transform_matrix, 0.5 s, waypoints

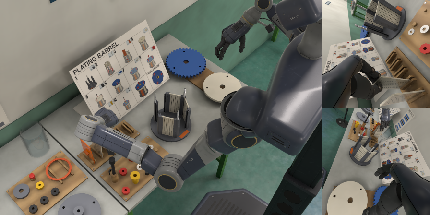R 363 -277 235, 0 0 -100, 47 88 0, 84, tips 15 -3 124, 24 96 125, 6 96 125, -10 40 66, -21 39 60. L 568 266 127, 45 -5 -89, 12 99 1, 0, tips 15 -38 124, 24 -52 126, 6 -53 125, -10 -40 64, -21 -39 58. Base. Camera -102 819 1331, 37 -50 -78, -79 -61 2
right matrix: -0.880 0.475 0.001 0.363 0.475 0.880 0.003 -0.277 0.001 0.003 -1.000 0.235; gripper: 0.084; thumb: 0.015 -0.003 0.124; index: 0.024 0.096 0.125; middle: 0.006 0.096 0.125; ring: -0.010 0.040 0.066; little: -0.021 0.039 0.060
left matrix: -0.886 0.115 0.448 0.568 0.105 0.993 -0.047 0.266 -0.451 0.006 -0.893 0.127; gripper: 0.000; thumb: 0.015 -0.038 0.124; index: 0.024 -0.052 0.126; middle: 0.006 -0.053 0.125; ring: -0.010 -0.040 0.064; little: -0.021 -0.039 0.058
base: 0.000 0.000 0.000

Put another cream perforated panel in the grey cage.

right matrix: -0.880 0.475 0.001 0.363 0.475 0.880 0.004 -0.277 0.001 0.004 -1.000 0.235; index: 0.024 0.096 0.126; middle: 0.006 0.097 0.125
left matrix: -0.861 0.287 0.420 0.533 0.244 0.958 -0.154 0.198 -0.446 -0.031 -0.894 0.176; thumb: 0.016 -0.049 0.122; index: 0.023 -0.048 0.124; middle: 0.006 -0.048 0.123; ring: -0.010 -0.040 0.058; little: -0.021 -0.040 0.054
